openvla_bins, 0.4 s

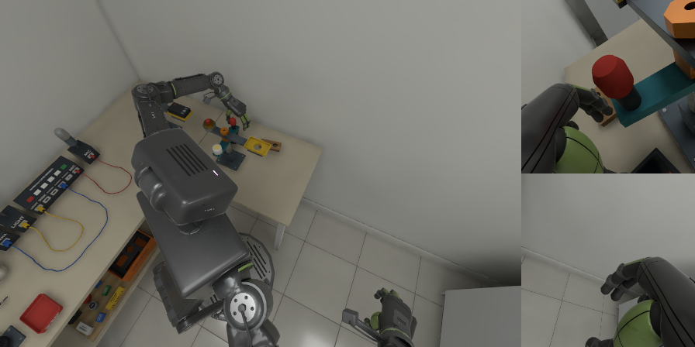R 299 356 615, 1 48 88, 66 -66 35, 53, tips 15 13 124, 24 81 125, 6 81 125, -10 40 66, -21 39 60. L -113 -236 1136, -2 58 81, -91 -35 22, 72, tips 15 -4 124, 23 -90 126, 6 -90 125, -10 -40 66, -21 -39 60. Base. Camera 1017, -1 -48 -88

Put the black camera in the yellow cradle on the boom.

128 128 128 128 128 128 143 128 128 128 128 128 128 128 128 128 128 128 128 128 128 128 108 126 163 124 101 88 189 128 128 128 128 128 128 128 128 128 128 128 128 128 128 128 128 128 128
